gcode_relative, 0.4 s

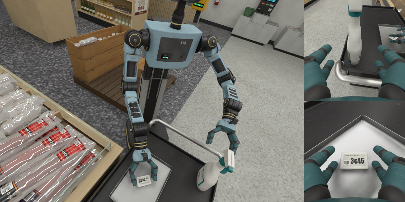R 660 -255 116, 80 0 -60, 0 -100 0, 75, tips 19 -46 131, 19 45 131, -19 47 131, -19 -45 131. L 633 100 254, 70 -55 -46, -62 -79 1, 90, tips 19 53 131, 19 -53 131, -19 -53 131, -19 53 131. Camera 855 -382 815, -67 28 -69, 24 96 16

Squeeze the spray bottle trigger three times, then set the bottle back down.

T1 G91 G1 X-8.9 Y-0.1 Z31.9 A0.0 B0.0 C0.0 S78.0
T1 M100 (index) 0.0 1.6 0.0
T1 M100 (middle) 0.0 -1.4 0.0
T1 M100 (ring) 0.0 -1.4 0.0
T2 G91 G1 X25.7 Y-22.4 Z-31.8 A-0.1 B0.1 C0.8 S79.6
T2 M100 (thumb) 0.0 -4.7 0.5
T2 M100 (index) 0.0 5.6 0.9
T2 M100 (middle) 0.0 5.5 0.9
T2 M100 (ring) 0.0 -5.5 0.8
